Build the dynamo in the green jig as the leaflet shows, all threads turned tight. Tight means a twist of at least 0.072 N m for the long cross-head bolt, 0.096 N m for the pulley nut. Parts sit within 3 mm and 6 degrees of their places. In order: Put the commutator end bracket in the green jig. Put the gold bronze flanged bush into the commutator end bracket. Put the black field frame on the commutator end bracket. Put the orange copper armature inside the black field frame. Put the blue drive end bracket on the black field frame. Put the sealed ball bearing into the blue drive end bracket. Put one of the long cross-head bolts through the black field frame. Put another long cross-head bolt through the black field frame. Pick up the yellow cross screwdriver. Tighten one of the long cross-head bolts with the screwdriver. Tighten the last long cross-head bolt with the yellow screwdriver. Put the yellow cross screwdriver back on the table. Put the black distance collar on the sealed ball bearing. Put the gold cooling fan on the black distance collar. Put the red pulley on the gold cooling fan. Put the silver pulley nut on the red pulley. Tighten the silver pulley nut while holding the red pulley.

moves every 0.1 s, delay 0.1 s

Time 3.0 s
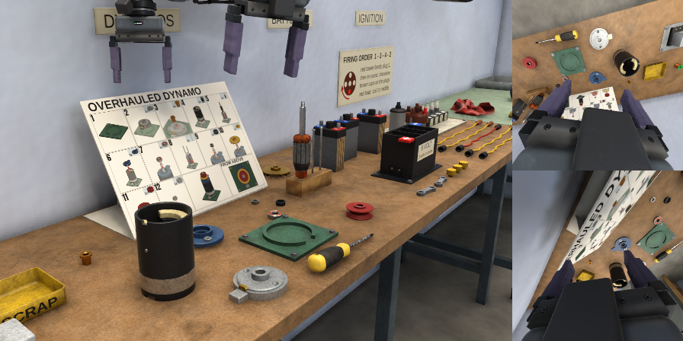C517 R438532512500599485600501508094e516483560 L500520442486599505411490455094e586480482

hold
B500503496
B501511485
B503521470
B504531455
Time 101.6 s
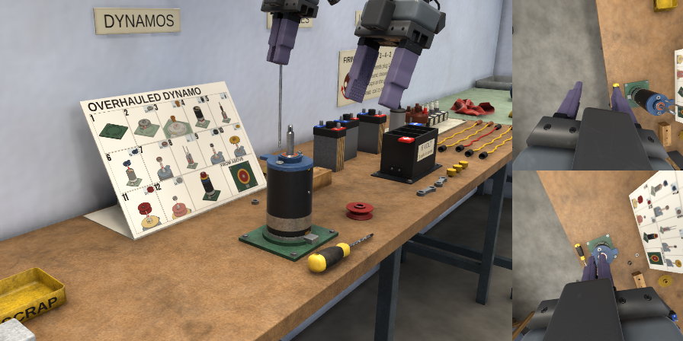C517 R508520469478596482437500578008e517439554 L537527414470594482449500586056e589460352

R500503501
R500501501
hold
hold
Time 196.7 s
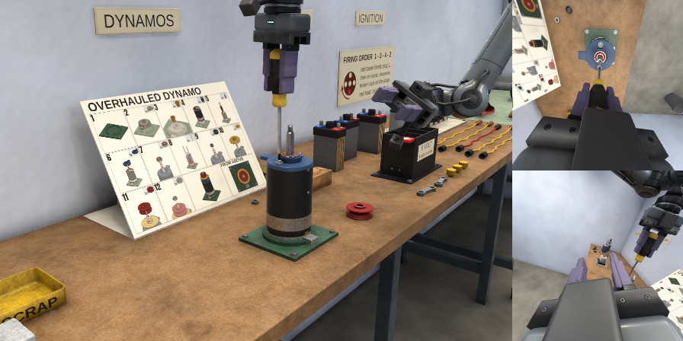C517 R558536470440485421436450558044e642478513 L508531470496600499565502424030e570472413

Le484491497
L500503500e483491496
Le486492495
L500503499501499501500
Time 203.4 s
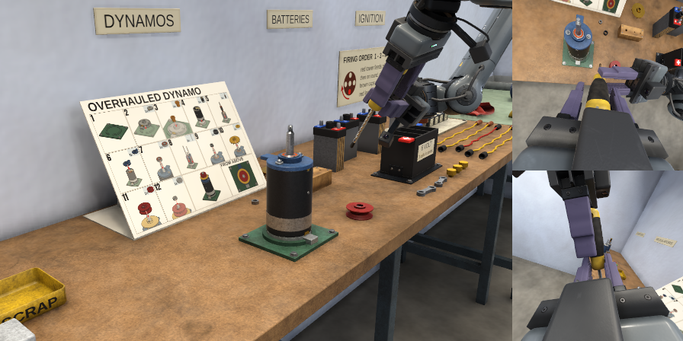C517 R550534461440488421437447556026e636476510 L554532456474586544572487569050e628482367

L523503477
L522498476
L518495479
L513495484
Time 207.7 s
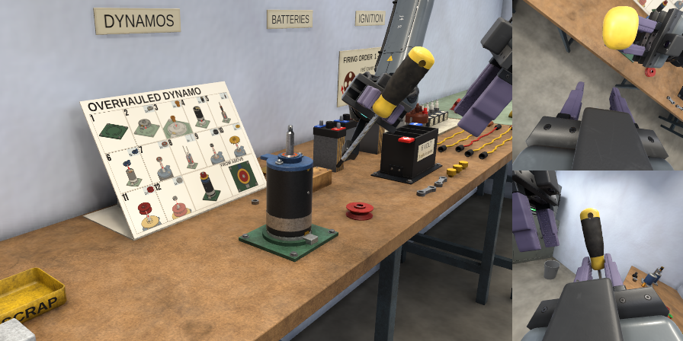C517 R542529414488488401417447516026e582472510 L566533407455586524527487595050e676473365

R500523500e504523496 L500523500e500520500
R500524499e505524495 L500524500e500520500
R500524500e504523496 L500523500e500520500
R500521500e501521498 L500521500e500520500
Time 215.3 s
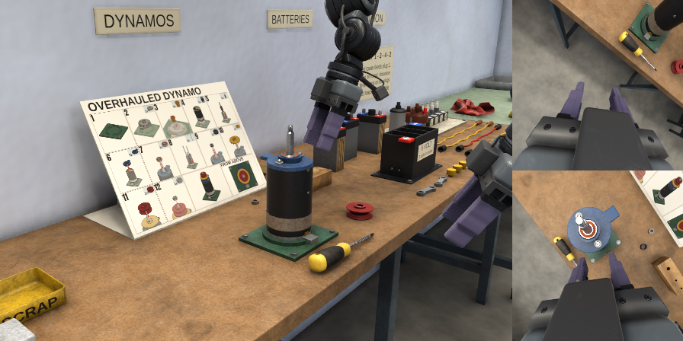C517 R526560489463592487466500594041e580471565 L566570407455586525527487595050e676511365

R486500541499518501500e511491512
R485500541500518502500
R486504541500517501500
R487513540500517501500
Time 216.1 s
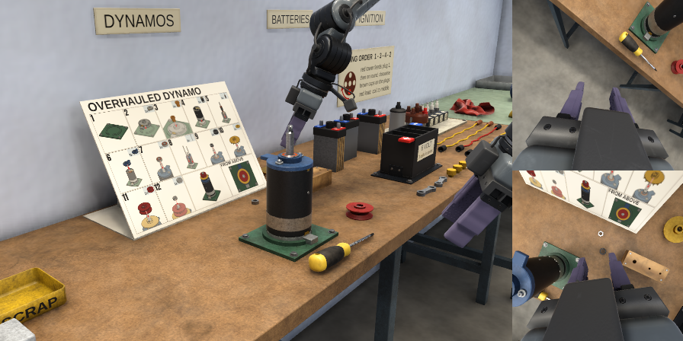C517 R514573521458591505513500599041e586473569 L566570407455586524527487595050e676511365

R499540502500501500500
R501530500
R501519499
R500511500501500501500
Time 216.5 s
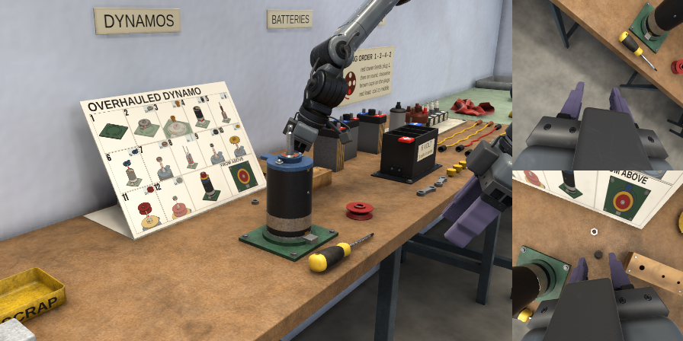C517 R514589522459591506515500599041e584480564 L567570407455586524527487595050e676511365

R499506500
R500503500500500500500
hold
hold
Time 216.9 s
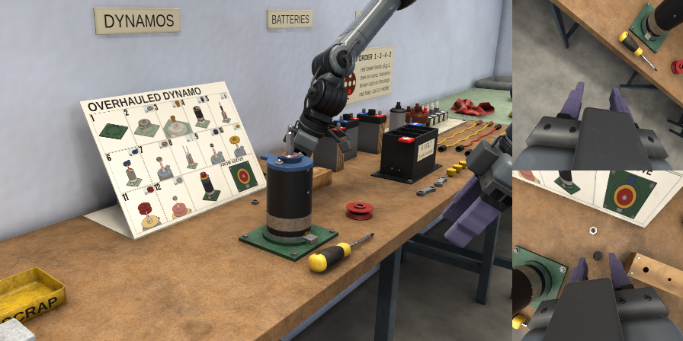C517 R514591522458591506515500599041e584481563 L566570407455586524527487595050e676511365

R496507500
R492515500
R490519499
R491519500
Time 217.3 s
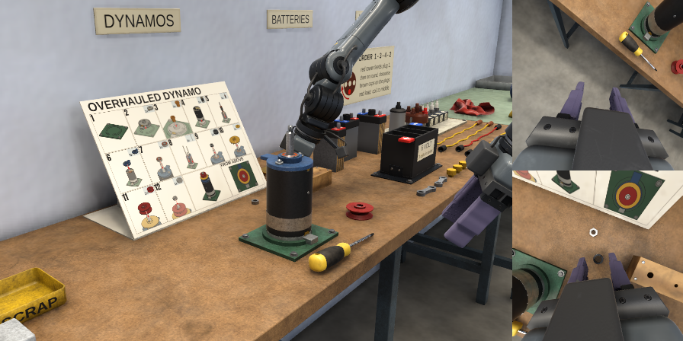C517 R512596522458591506515500599041e583483561 L566570407455586524527487595050e676511365

R495517501
R499514501500500500460e496505492
R500510500
R499505500
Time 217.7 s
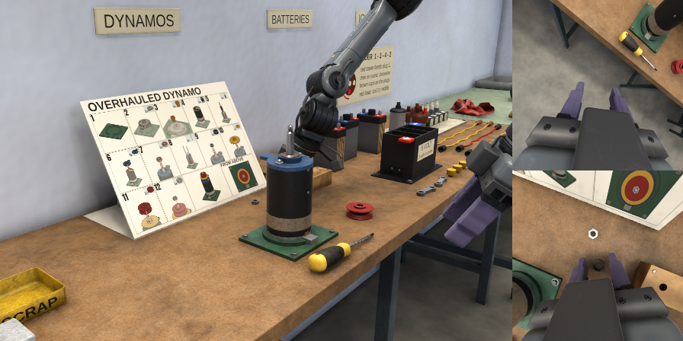C517 R510603522458591506515500599041e581487556 L567570407455586524527487595050e676511365

R500503500
hold
hold
hold
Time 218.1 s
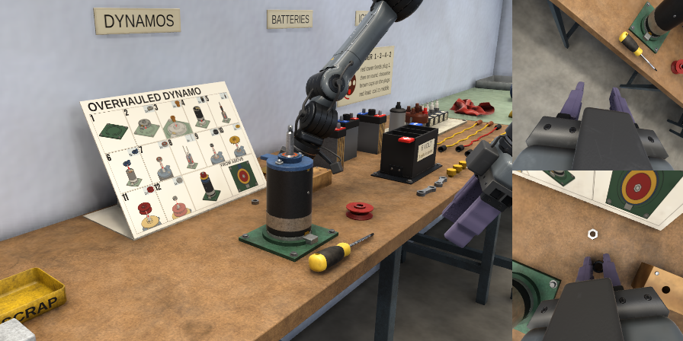C517 R509604522458591506515500599022e581487555 L566570407455586524527487595050e676511365

R500490499
R500478498
R500466494
R500459488e499481514
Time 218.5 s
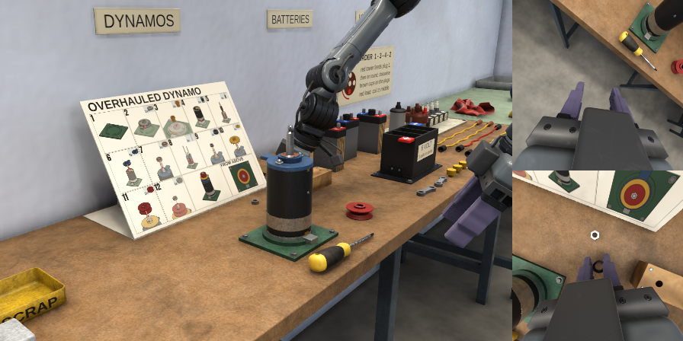C517 R510595521458591506515500599022e582483559 L566570407455586525527487595050e676511365

R500455482
R500455480500499500500
R501455479
R501455479e492486501
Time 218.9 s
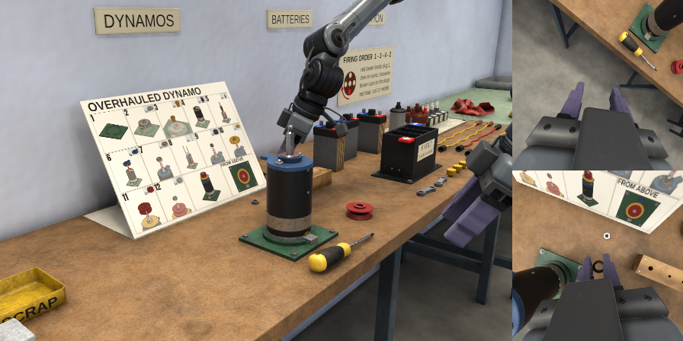C517 R510577514458590506514500599022e581478563 L566570407455586525527487595050e676511365

R500455477e488486498
R499456476e486488494
R500458473500499499500
R501460470
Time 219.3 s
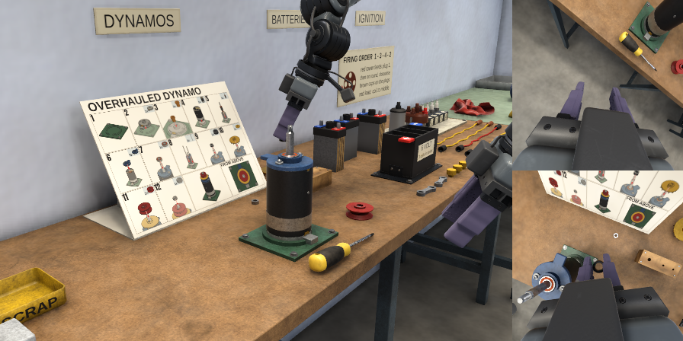C517 R511555502458590505513500599022e576471562 L566570407455586525527487595050e676511365

R501464466
R501469461500499500500
R501478459e472491469
R501486461e471484467
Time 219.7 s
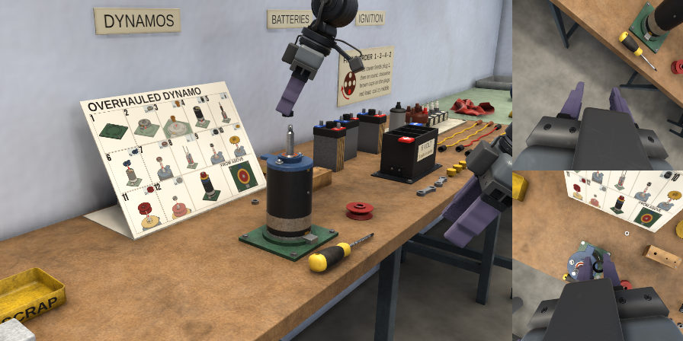C517 R511542488457590504512501599022e569469555 L566570407455586524527487595050e676511365

R500493470e478485474
R501500481500499499500e486488482
R501504491e494495493
R500505497e498499496
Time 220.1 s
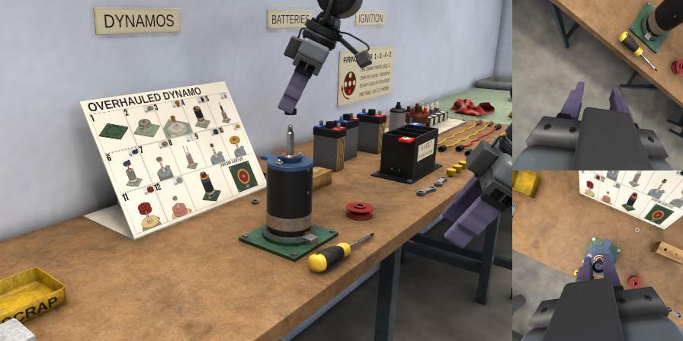C517 R512541477458591505511500599022e559463543 L566570407455586524527487595050e676511365

R500504499e500501499
hold
hold
hold
R500509500
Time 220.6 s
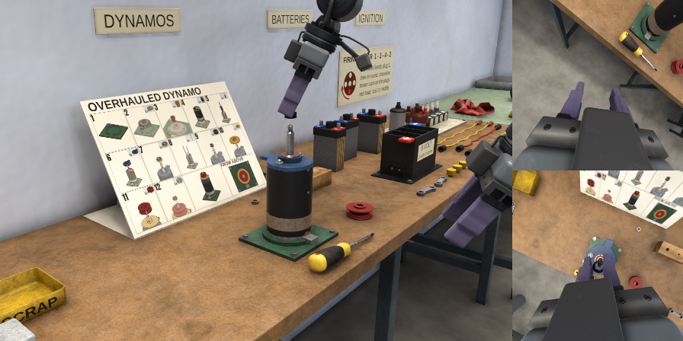C517 R512542476458591504511500599022e559463543 L566570407455586524527487595050e676511365

R500518500
R501518500
R500515501
R500516501
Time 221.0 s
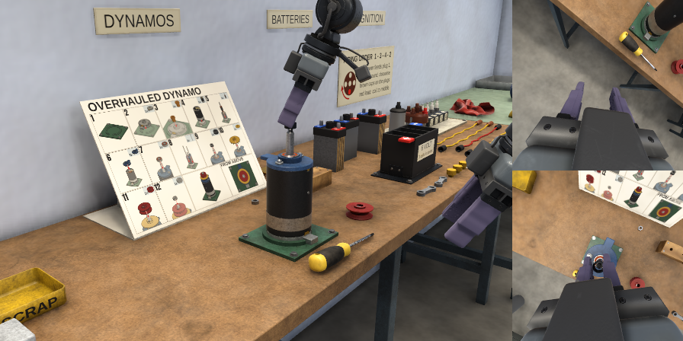C517 R512548476458591504511500599022e560467542 L567570407455586524527487595050e676511365

R500519500
R500520499
R500518500
R501513500
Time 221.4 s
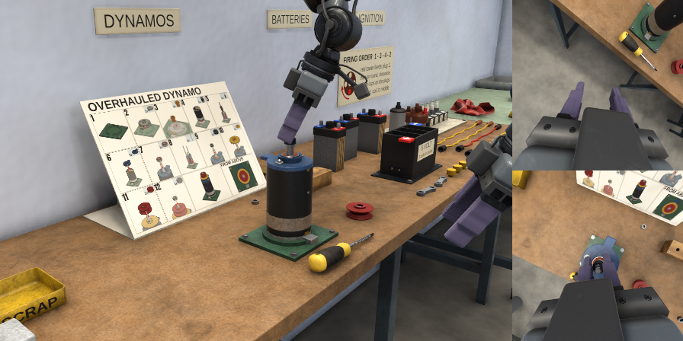C517 R512556476458591505511500599022e561471542 L566570407455586524527487595050e676511365

R501508500
R500504500
hold
R500500500
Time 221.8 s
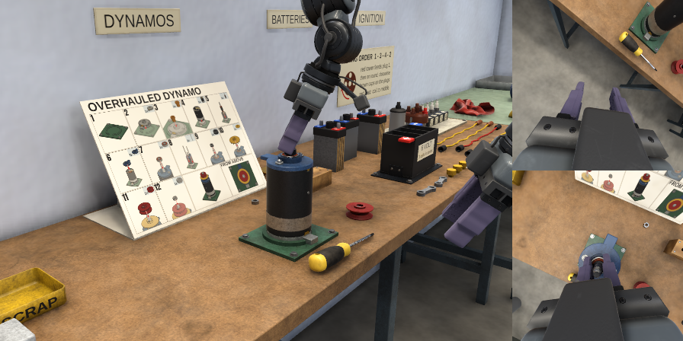C517 R512560476458591504511500599022e561472542 L566570407455586524527487595050e676511365

hold
R500500500500500499515
hold
R500500500500500500500
hold
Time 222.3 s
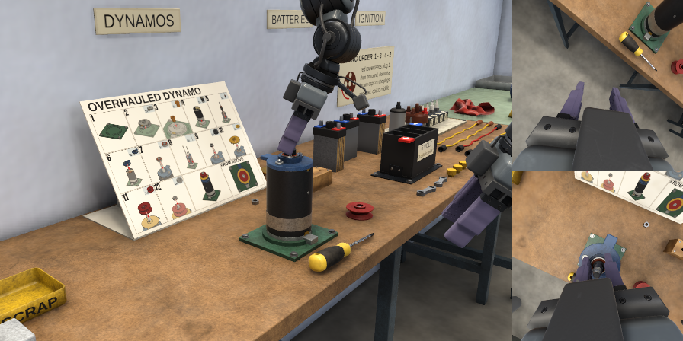C517 R512559476459591504511500599037e561472542 L566570407455586524527487595050e676511365

R500498500
R500489500e497493501
R499480502500501500511e496488503
R494476512500503500500
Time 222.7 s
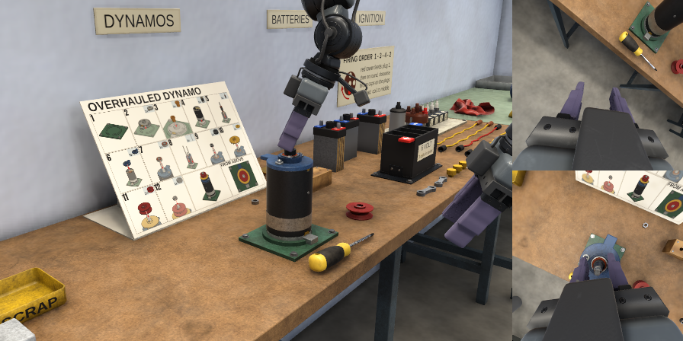C517 R512556476459591504511500599044e561471542 L567570407455586525527487595050e676512365

R489479523500505500500
R483493535500506500500
R479506543500508500500
R478513546500509500500e510498516
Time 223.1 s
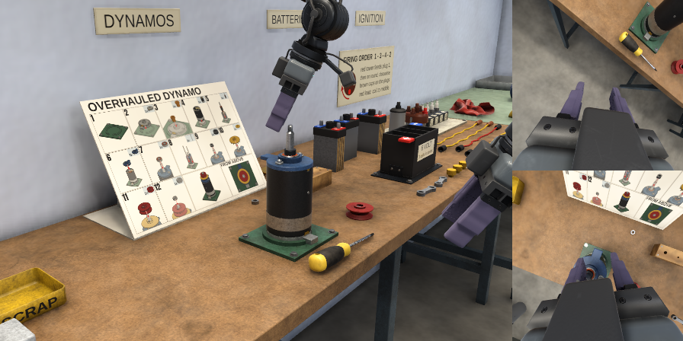C517 R505551491459591508521500598048e564466549 L566570407455586525527487595050e676512365

R478513545500509500500e509498513
R478513545500509500500e508499511
R479514546500509500500e507501509
R481514547500509501500e507502508
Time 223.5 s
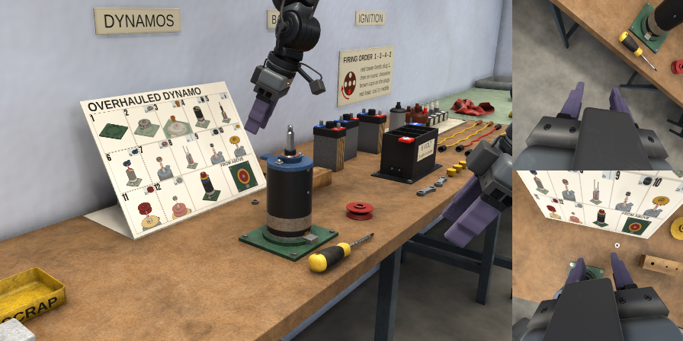C517 R496557508461591513532500595048e566466553 L566570407455586525527487595050e676511365

R484514548500510501500e507502507
R490515549500511500500e507503507
R495516549500511500500e507503507
R501516550500511501500
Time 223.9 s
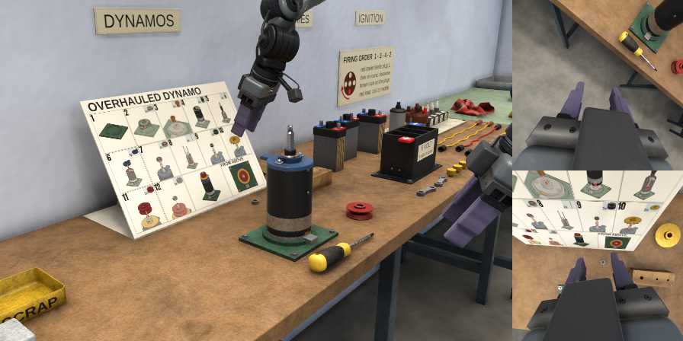C517 R490563530464591519547500588048e569467556 L566570407455586524527487595050e676511365

R506516549501511501500
R513517548501511500500
R517516545500511500500
R522517545500511500500e516502514
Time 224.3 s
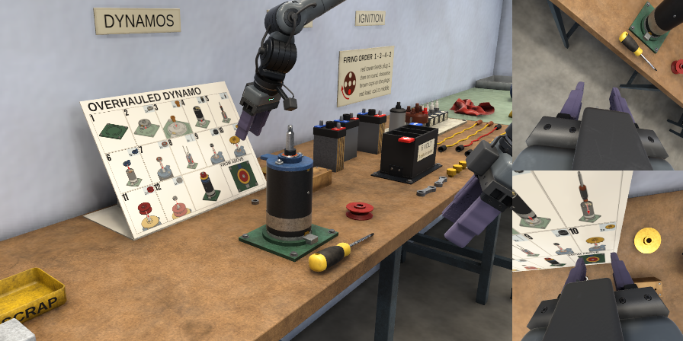C517 R493570551467591526561500579048e574469561 L566570407455586525527487595050e676511365

R525517544500511500500e517500514
R527516542500510500500e518501514
R527516541500510500500e517503512
R526517538500510500500e515504509
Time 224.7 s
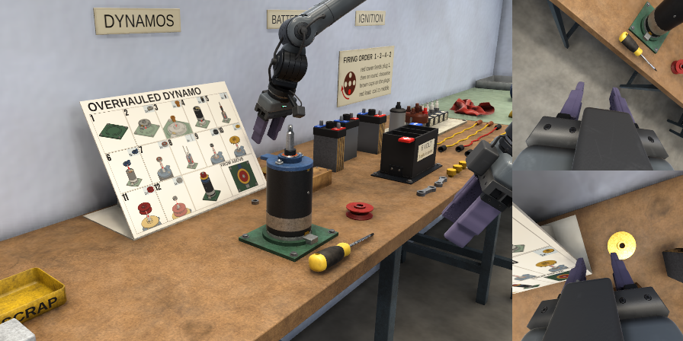C517 R505579573472591531575500567048e583470568 L567570407455586525527487595050e676511365

R522518533500509500500e511505505
R514518521500505500500
R506517510500502500500
R502513503
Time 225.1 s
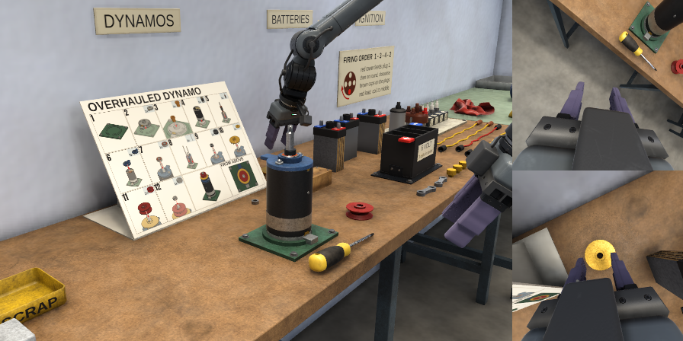C517 R512587583475591533580500560048e586474568 L567570407455586525527487595050e676511365

R500508500
hold
R500501500
hold
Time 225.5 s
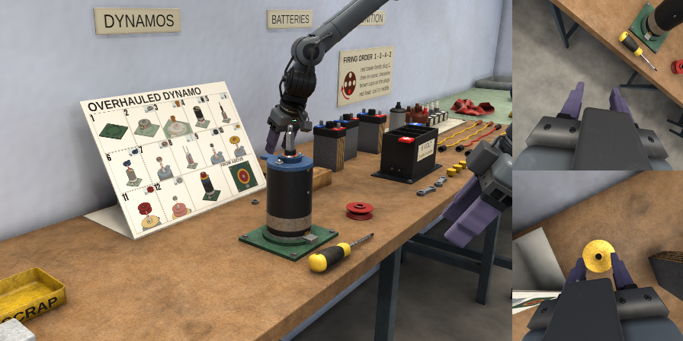C517 R512589583475591534580500560048e585475567 L566570407455586524527487595050e676511365

hold
R498508503
R496515505
R495520505
R495520505501501501500
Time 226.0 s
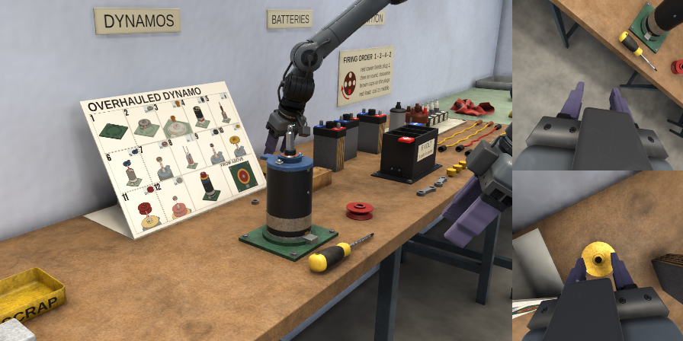C517 R511593585475591533580500560048e584478565 L566570407455586524527487595050e676511365

R498517503
R499513501500500500460
R500509501500500500460
R500506500500500500460
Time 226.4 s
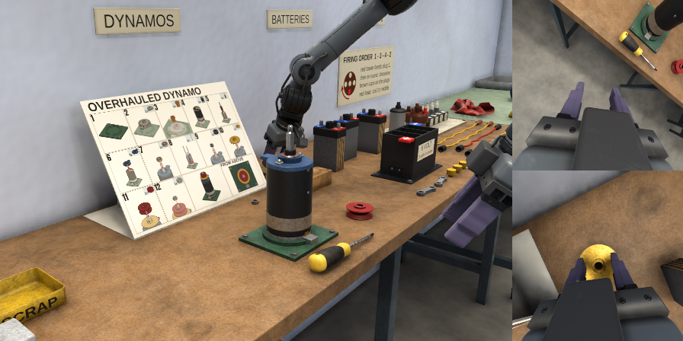C517 R510600586475591534581500559048e581484558 L567570407455586524527487595050e676511365

R500503500
hold
R499500500500500500461
hold
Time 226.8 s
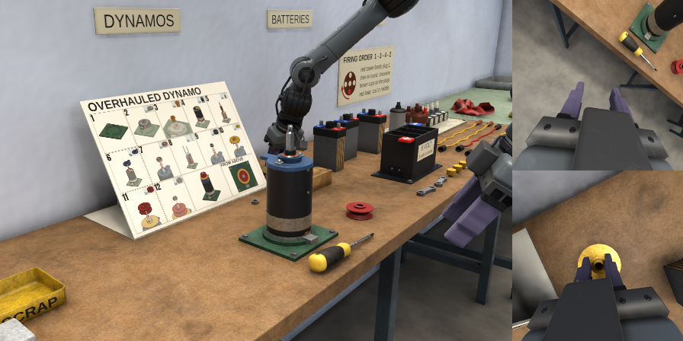C517 R510601586475591534581500559027e580485556 L566570407455586524527487595050e676511365

hold
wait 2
R500489499
R500477496500499500500e506480521
R500468487500497500500e508474525
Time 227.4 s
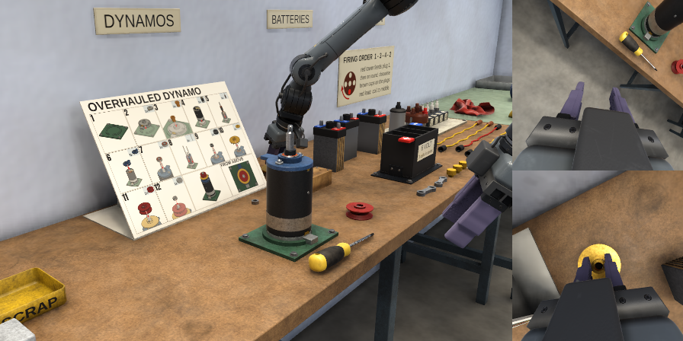C517 R509597585474590534580500560027e582481561 L567570407455586525527487595050e676512365

R500464476500494500500e512474525
R500464467500493500500e510476520
R500465463500492500500
R499465462500492500500
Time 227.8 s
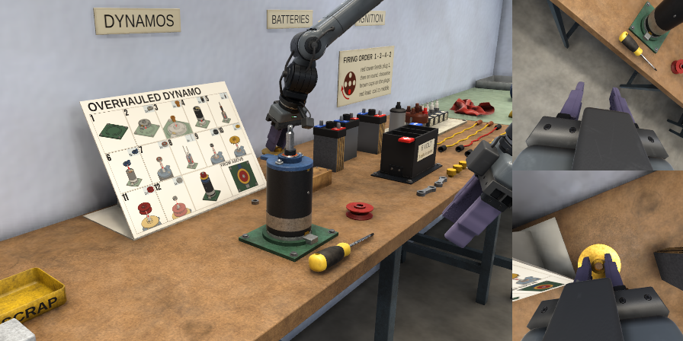C517 R510581572471590532574500568027e586471570 L567570407455586525527487595050e676511365

R500465462500492499500
R500465461500492499500
R499465461499492500500
R499466461499491500500e495487501
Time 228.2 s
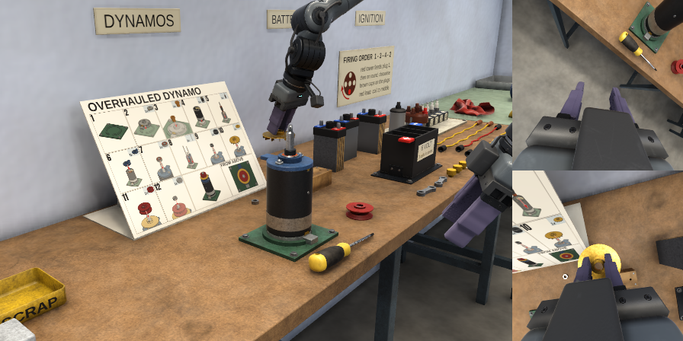C517 R510567557468590528566500575027e587466573 L566570407455586525527487595050e676511365

R500468460500491500500
R500470458500491500500
R500472456500491499500
R499475454500490499500
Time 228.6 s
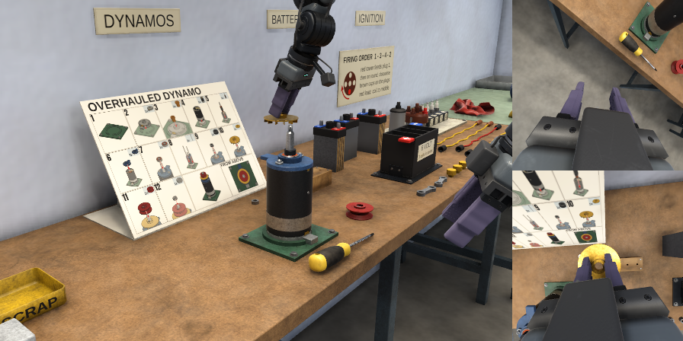C517 R511552536464591522553500585027e583461572 L567570407455586524527487595050e676511365

R499478452500490500500e480496486
R500482451500490500500e478496484
R500485450500489500500
R500488449500489500500
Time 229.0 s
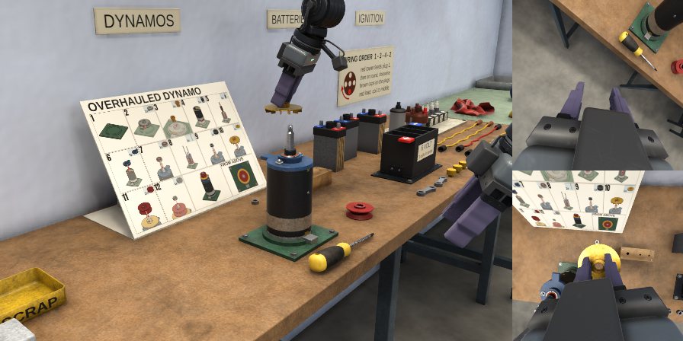C517 R511543515461591516539500592027e574461565 L566570407455586524527487595050e676511365

R500491448500489500500
R501493448500489500500
R501495449500489500500e477500471
R500495451500489500500e477493471
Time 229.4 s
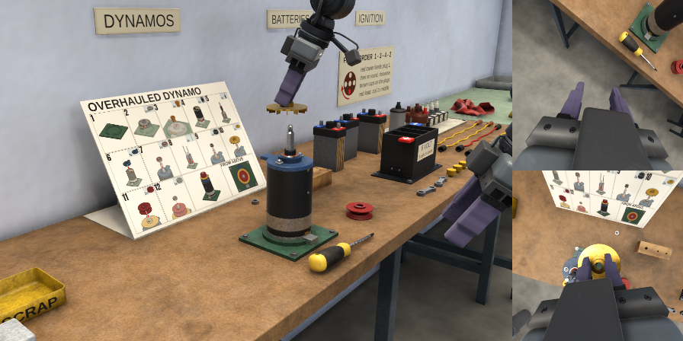C517 R512540492458590510523500597027e564462553 L567570407455586524527487595050e676511365

R500496456500490500500e479490472
R501500468500493500500e486495479
R501504480500496500500
R500506490
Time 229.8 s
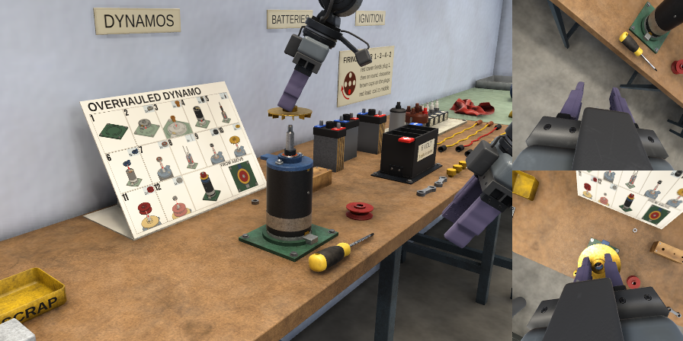C517 R512540478458590505512500599027e558459544 L566570407455586524527487595050e676511365

R500506496
R500503500
hold
hold
